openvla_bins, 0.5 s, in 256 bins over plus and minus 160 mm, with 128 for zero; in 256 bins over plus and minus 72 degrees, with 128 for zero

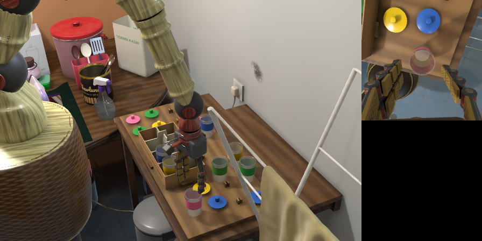R 35 187 1380, 4 83 56, 64 41 -65, 69. Base. Camera 1085, -5 -83 -56

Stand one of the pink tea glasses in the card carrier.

128 129 129 128 128 128 133 128 128 128
